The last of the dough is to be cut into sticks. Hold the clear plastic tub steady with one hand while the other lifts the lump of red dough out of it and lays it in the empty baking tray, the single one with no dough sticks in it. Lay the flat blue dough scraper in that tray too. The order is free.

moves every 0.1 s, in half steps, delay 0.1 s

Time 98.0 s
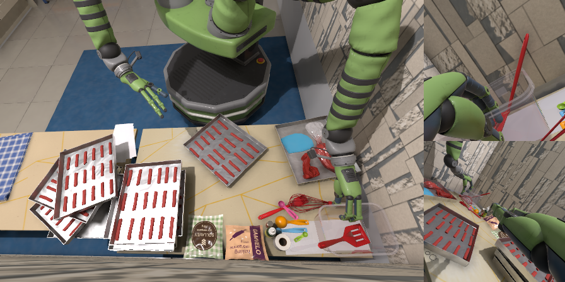C560 R429659382524593471558462428031t562622585i527662612m504673619e398532454 L587681286506589454487546588035t515484646i523434644m507434643e575557369

L500496500
L500494500
L501486503
L500470506
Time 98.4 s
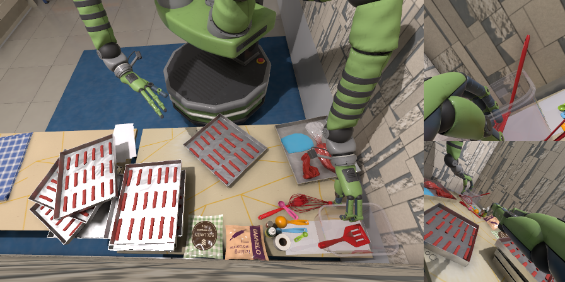C560 R429659382524593471558462428031t562622585i527662612m504673619e398532454 L587680286506589454487546588035t515484646i523434644m507434643e575556369

L501452509
L501436509
L500428513502500501500
L499426516
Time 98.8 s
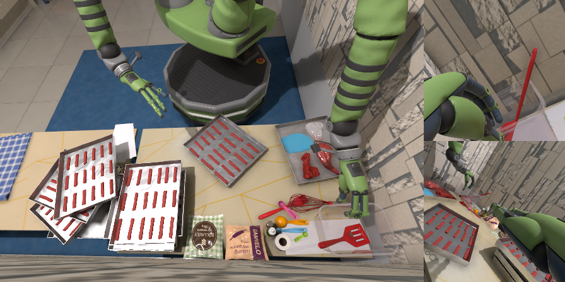C560 R429659382524593471558462428031t562622585i527662612m504673619e398532454 L587669288506589455487546588035t515484646i523434644m507434643e573546372

L496430530504500501500
L493436552508500501500
L489440575512500502500e485414552
L487444588516500501500e481412557
